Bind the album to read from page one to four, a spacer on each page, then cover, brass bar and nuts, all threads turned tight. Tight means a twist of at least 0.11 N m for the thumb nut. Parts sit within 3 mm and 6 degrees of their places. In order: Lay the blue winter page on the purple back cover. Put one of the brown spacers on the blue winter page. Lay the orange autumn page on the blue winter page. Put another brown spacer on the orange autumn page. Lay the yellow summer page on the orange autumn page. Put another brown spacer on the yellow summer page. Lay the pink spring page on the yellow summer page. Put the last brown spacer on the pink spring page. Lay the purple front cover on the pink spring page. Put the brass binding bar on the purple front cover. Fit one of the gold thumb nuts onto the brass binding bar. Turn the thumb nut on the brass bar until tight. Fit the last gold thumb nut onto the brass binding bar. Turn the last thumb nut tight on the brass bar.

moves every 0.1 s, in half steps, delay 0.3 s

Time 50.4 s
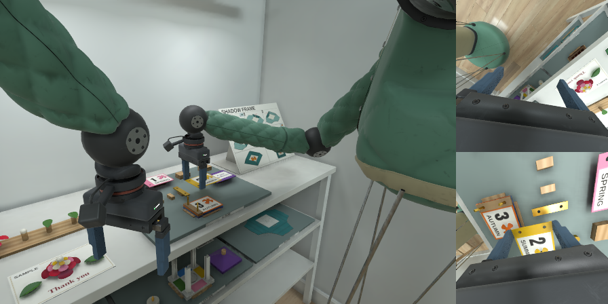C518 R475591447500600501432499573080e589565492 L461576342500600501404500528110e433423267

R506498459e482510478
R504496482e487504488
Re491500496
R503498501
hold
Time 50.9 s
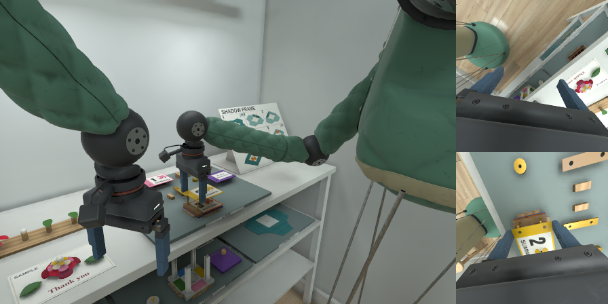C518 R477591431500600500432500573080e586569485 L461576342500600501404500528110e433423268

hold
R502500499500502500500
R502502499500504500500
R502506499
R502508499
R503508501
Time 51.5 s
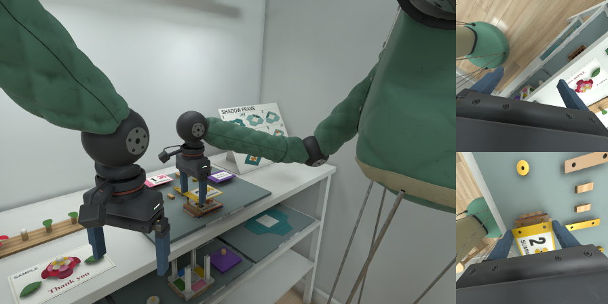C518 R477592430500600500433500574080e586569485 L461576342500600501404500528110e433423267

R503508501
R503510501
R504510500
R504508500
R502508499
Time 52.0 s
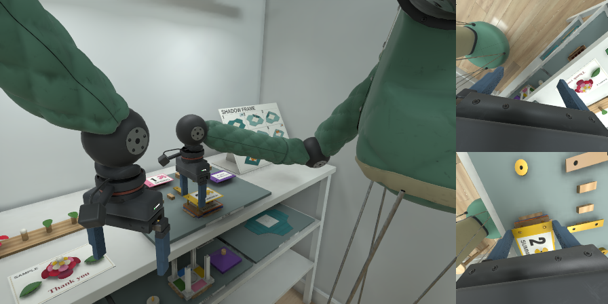C518 R477595430500600500433500574080e587570484 L461576342500600501404500528110e433423267

R502508499
R503508501
R503508501
R503510501
R503508501
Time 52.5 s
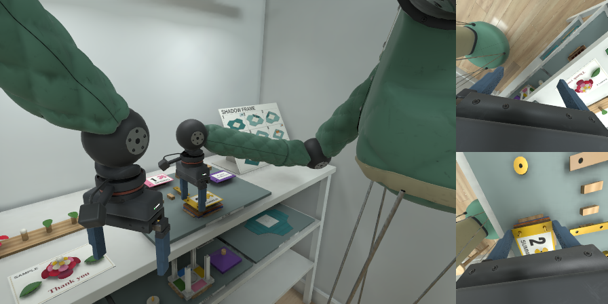C518 R477597430500600500433500574080e588571483 L461576342500600501404500528110e433423267

R503502501
hold
hold
R503498501500500500517
Re490494503
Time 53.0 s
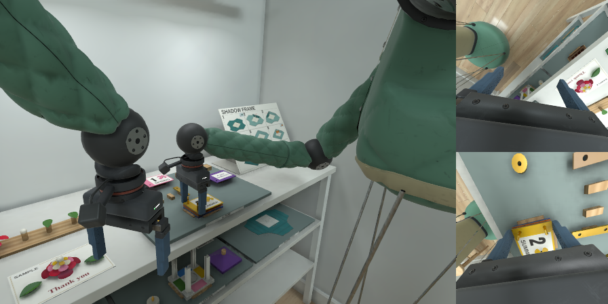C518 R477600430500600500433500574080e588571483 L461576342500600501404500528110e433423267

hold
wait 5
R502478499
R498456501
R481440503
R461442506e445476501
